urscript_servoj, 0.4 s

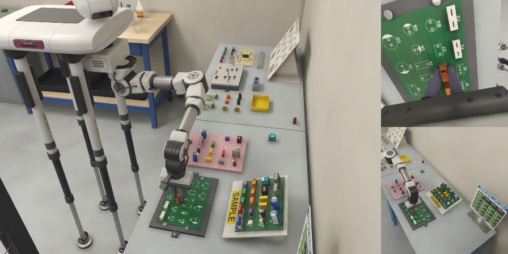R joints 5 100 101 92 79 79 -4, 597 -420 14, 0 0 -100, -100 0 0, 17. Torso joints 629. Base. Camera 885 -1240 952, -22 78 -58, 97 24 -4
servoj([0.0850, 1.7527, 1.7702, 1.6010, 1.3871, 1.3702, -0.0768])
rq_move(215)
set_torso([0.629])
set_base([0.000, 0.000, 0.0000])

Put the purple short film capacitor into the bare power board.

servoj([0.0754, 1.7886, 1.7336, 1.6023, 1.3512, 1.4060, -0.0652])
